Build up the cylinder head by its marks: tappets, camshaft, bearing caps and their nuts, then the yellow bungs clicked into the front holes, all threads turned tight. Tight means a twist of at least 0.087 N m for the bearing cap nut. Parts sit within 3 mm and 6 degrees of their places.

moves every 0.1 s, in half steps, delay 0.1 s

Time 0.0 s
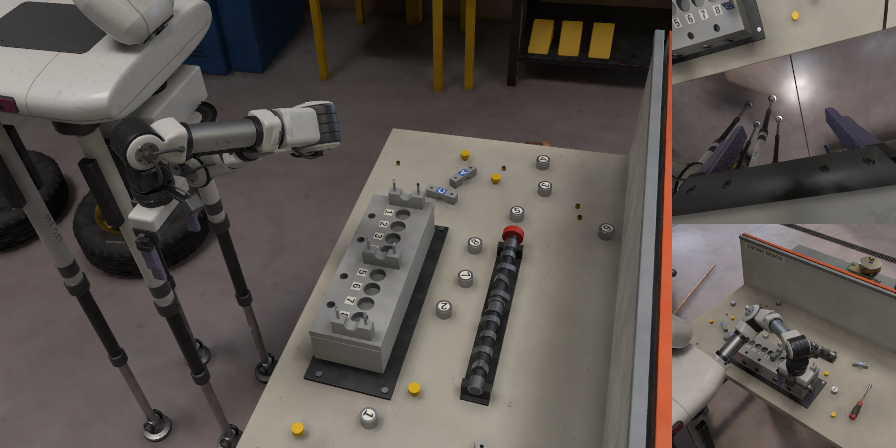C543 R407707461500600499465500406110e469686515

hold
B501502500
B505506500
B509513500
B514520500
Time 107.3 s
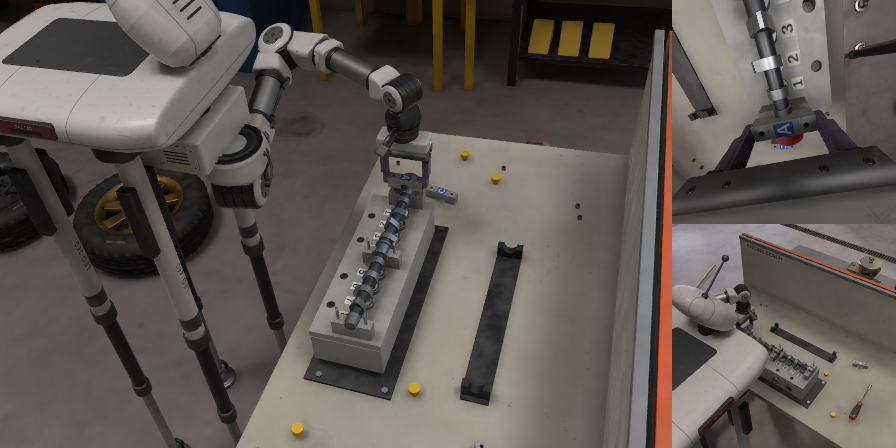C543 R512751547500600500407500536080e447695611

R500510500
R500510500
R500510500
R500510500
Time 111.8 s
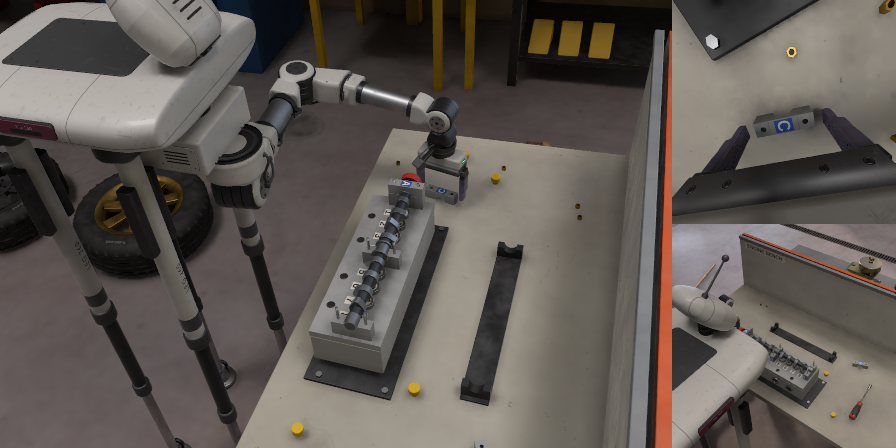C543 R537791582500600500416500554102e453722615

R500510500
hold
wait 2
R500498500500500500466
hold
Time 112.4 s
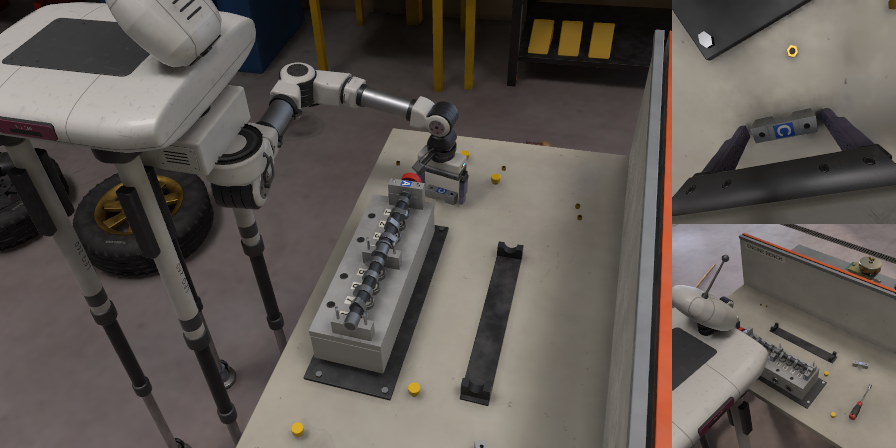C543 R537794582500600500416500554102e453723615

hold
hold
hold
hold
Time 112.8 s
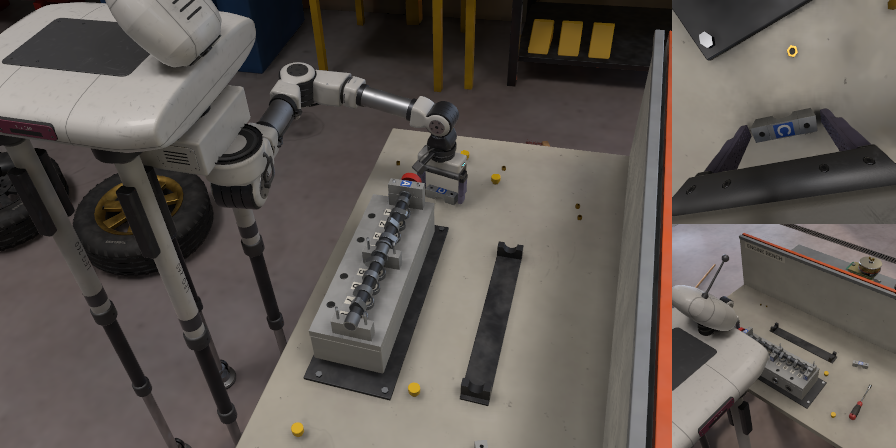C543 R537794582500600500416500554090e453723615

hold
hold
R500492500e500502500
R500474500500502500500e494494502
R500448500500514500500
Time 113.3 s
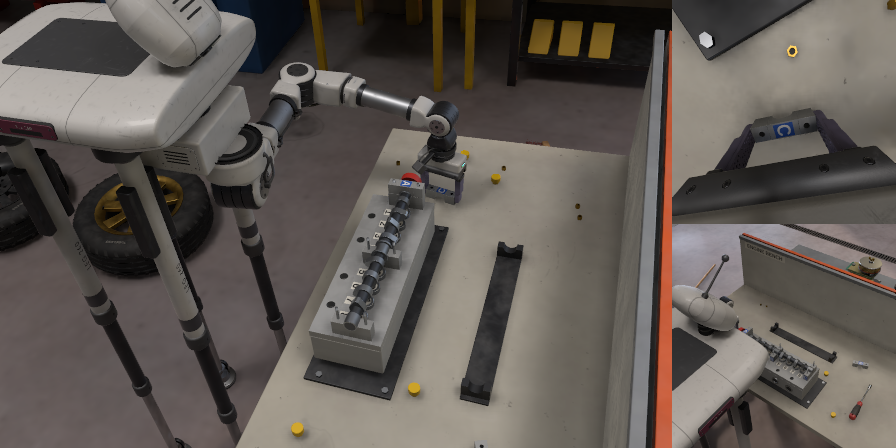C543 R537793582500600500416500554080e453723615

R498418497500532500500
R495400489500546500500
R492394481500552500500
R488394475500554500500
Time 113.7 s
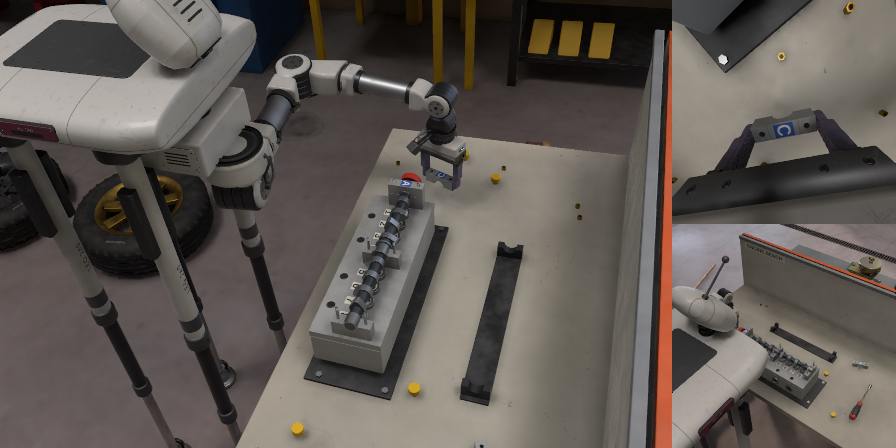C543 R536777581500600500429500570080e452716615

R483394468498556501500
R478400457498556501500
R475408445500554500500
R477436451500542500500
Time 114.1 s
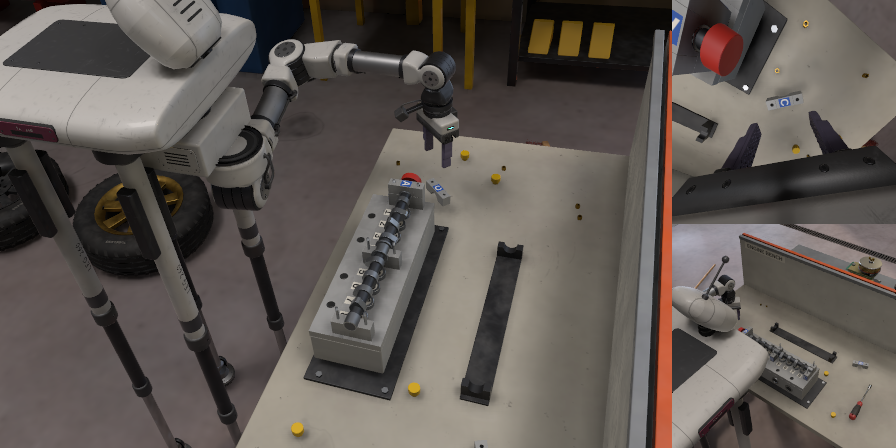C543 R533755574500600500463500593068e451706613

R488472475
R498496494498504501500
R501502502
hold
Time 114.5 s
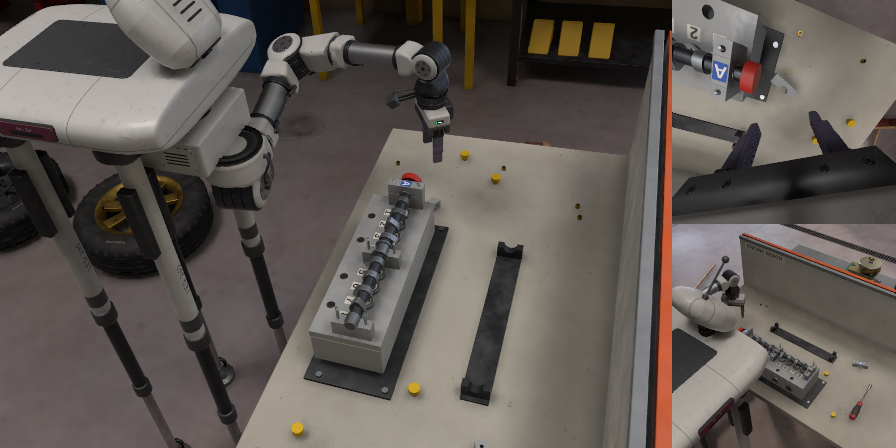C543 R530746567500600500482500598068e452702612

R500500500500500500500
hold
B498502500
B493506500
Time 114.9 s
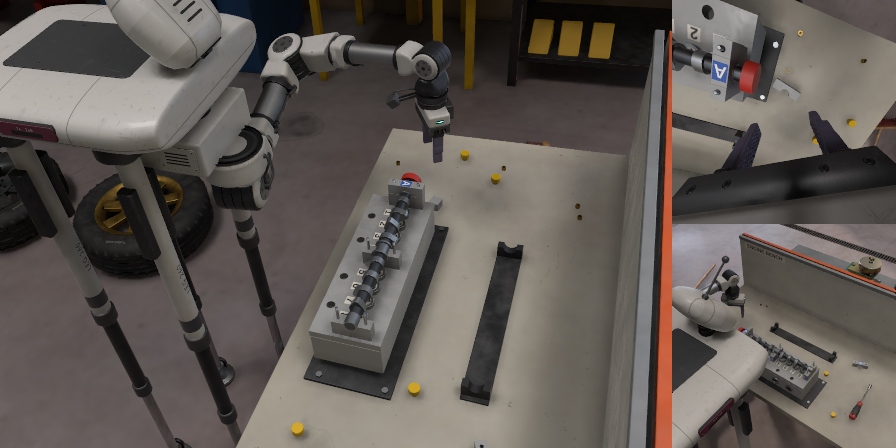C543 R530746567500600500482500598068e452703612

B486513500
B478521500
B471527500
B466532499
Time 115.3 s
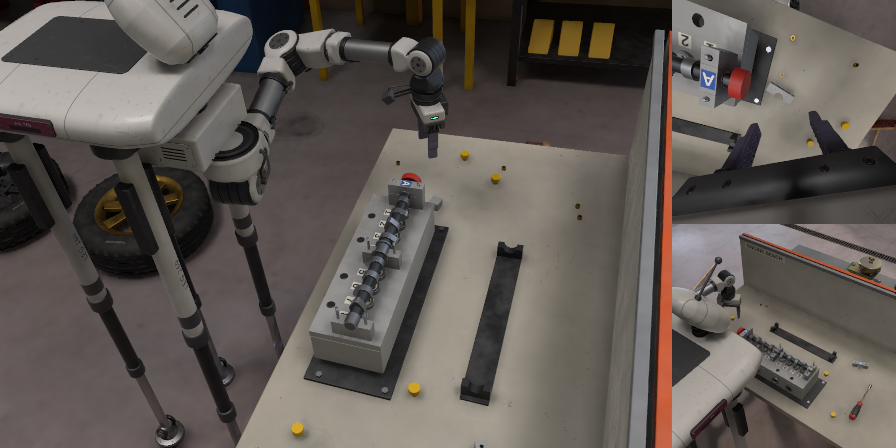C543 R527747572500600500482500598068e448703619

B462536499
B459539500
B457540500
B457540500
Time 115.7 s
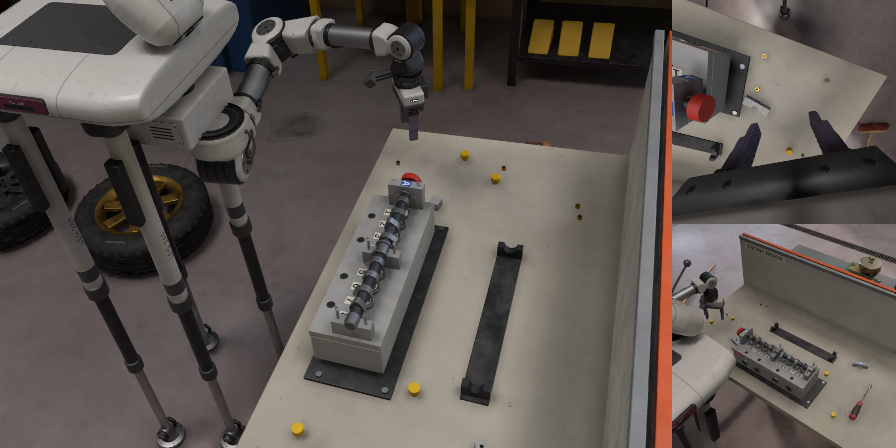C543 R517747593500600500482500598068e439703638

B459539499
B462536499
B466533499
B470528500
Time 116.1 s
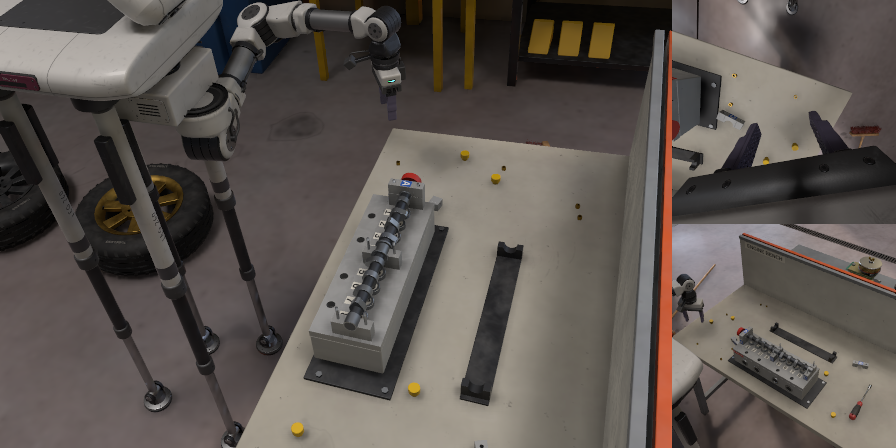C543 R506746615500600500482500598068e428703660

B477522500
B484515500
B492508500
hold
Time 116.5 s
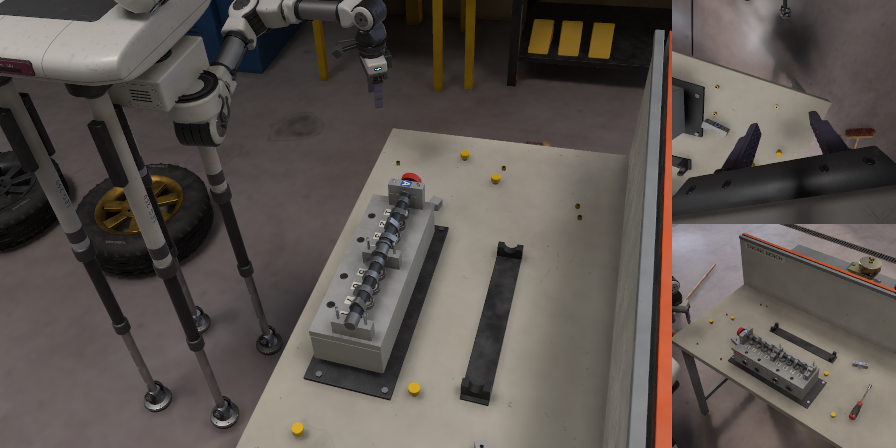C543 R500746627500600500482500598068e422703673

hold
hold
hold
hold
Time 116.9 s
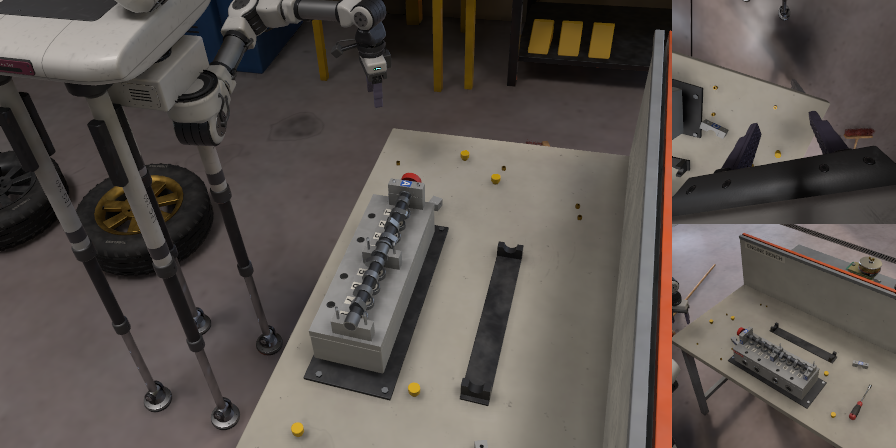C543 R499747628500600500482500598068e421703673

R507510474502506492530
R514520450502514482500
R517528436502518474500
R519532435501518473500
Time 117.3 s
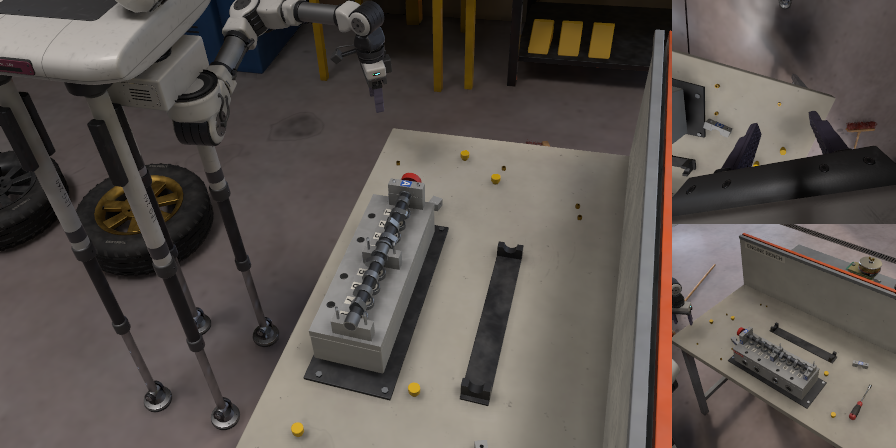C543 R501749623506600501487500599068e423703673

R521534431500520471500
R523538430500522471500
R525540430499522469500
R525542430497522466500
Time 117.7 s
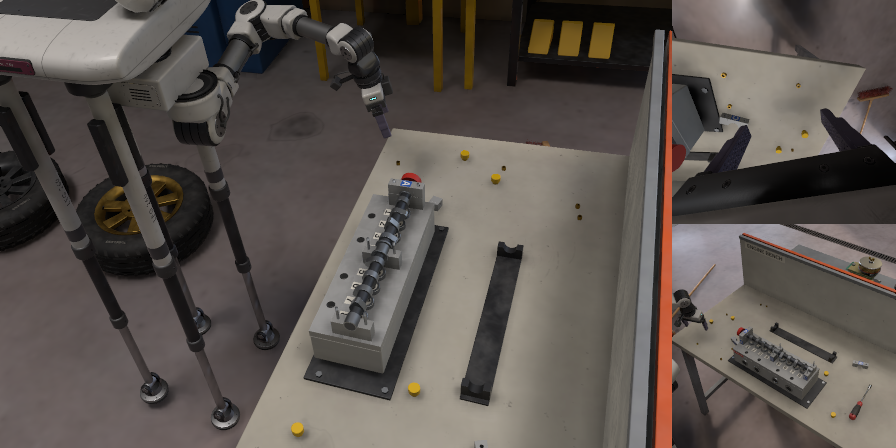C543 R505756609527596499502500600098e426708673

R524544431494524466500
R524546436494524466500
R525546440492524467500
R524544443491524468500
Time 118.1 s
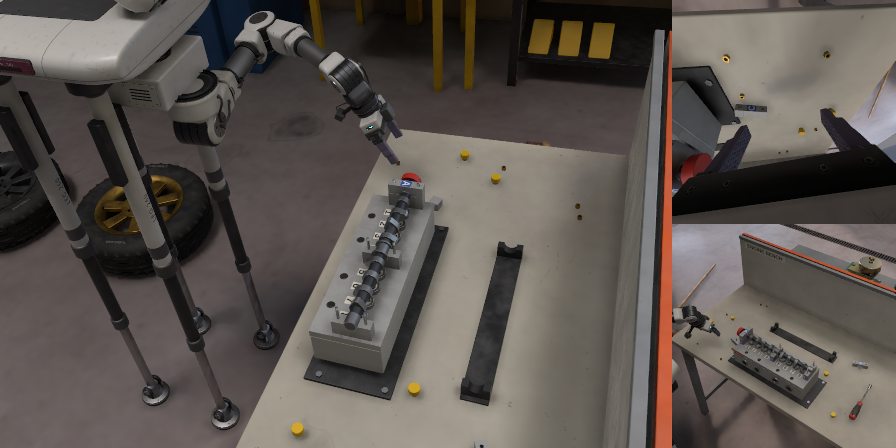C543 R510764596546588492517500599098e429717674

R520542448489524469500
R519540453490522471500
R518538459488520472500
R517534464487520473500
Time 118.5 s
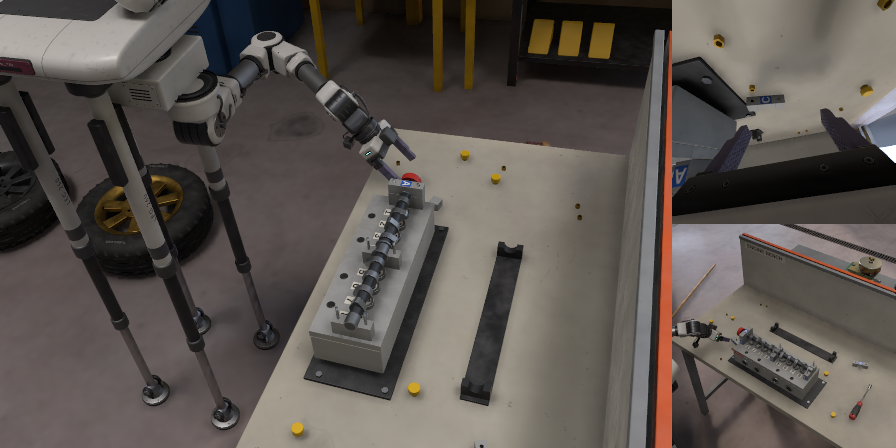C543 R516775583564573475536500593098e429732674

R514530471488520475500
R512528475490518478500
R511524481489516481500
R511520483489514483500
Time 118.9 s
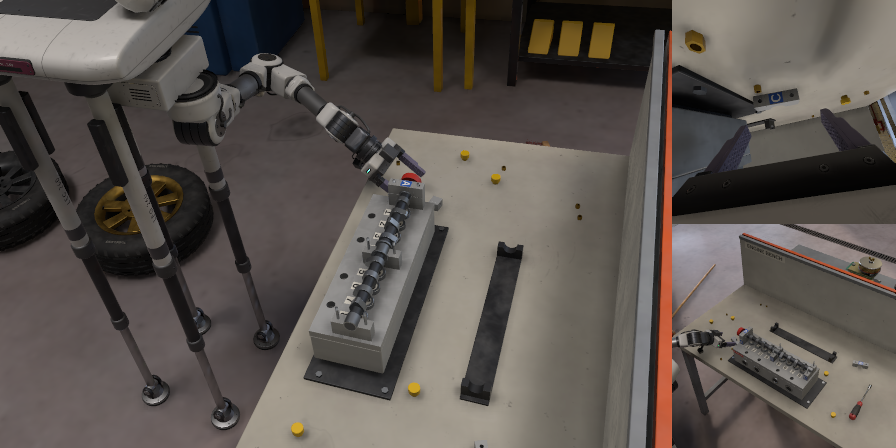C543 R519781576571557460549500587098e424747674

R507516488492510488500
R504512492494506492500
R504508495
R503506498
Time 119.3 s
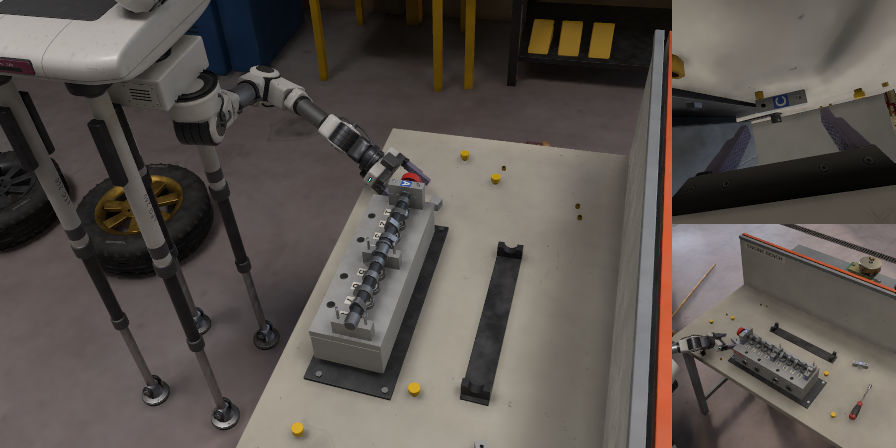C543 R521785573573547451556500583098e421755673

hold
hold
R500500500
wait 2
R510506493500502500500
